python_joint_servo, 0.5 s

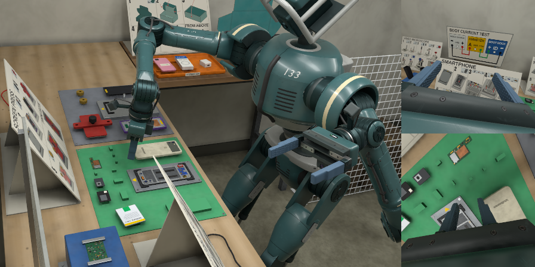R joints 98 40 -108 103 -95 77 99, 480 -184 63, 12 -8 -99, -58 -82 0, 40. L joints 6 50 37 140 -129 70 13, 432 383 356, 99 -3 -11, -4 -99 -13, 110. Torso joints 340. Base. Camera 1058 868 862, -53 -67 -51, -82 57 10
right.servo_j([1.706, 0.697, -1.883, 1.794, -1.666, 1.347, 1.724])
right.gripper.move(0.040)
left.servo_j([0.104, 0.881, 0.652, 2.442, -2.243, 1.219, 0.226])
left.gripper.move(0.110)
torso.move(0.340)
base.move(0.000, 0.000, 0.000)

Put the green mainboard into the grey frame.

right.servo_j([1.671, 0.593, -1.883, 1.465, -1.628, 1.460, 2.272])
left.servo_j([0.103, 0.880, 0.651, 2.442, -2.244, 1.217, 0.225])
